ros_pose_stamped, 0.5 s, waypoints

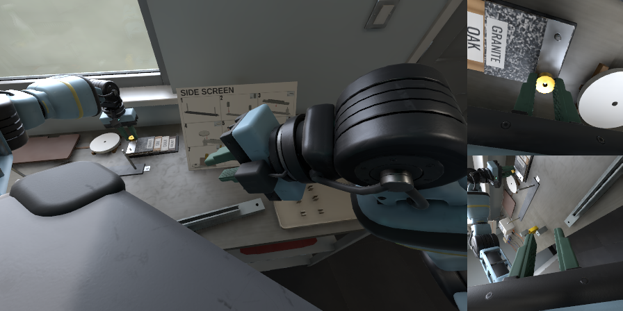R 313 138 328, -1 74 -67, 0 -67 -74, 26. L 445 681 50, 1 0 -100, -65 76 -1, 23. Base. Head 29 49. Camera 172 37 552, 58 31 -75, 48 -88 0
right_pose: {position: {x: 0.3128, y: 0.1381, z: 0.3277}, orientation: {x: -0.913, y: 0.000, z: 0.005, w: 0.407}}
right_gripper: {position: 0.0261}
left_pose: {position: {x: 0.4450, y: 0.6807, z: 0.0496}, orientation: {x: -0.347, y: 0.938, z: -0.002, w: 0.002}}
left_gripper: {position: 0.0231}
base: {forward: 0.0000, left: 0.0000, turn_left: 0.000}
head: {pan: 0.498, tilt: 0.851}

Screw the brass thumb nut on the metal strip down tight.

right_pose: {position: {x: 0.3128, y: 0.1383, z: 0.3276}, orientation: {x: -0.913, y: 0.000, z: 0.005, w: 0.407}}
left_pose: {position: {x: 0.4450, y: 0.6807, z: 0.0496}, orientation: {x: -0.304, y: 0.953, z: -0.002, w: 0.002}}
left_gripper: {position: 0.0341}
base: {forward: -0.0003, left: 0.0000, turn_left: 0.000}
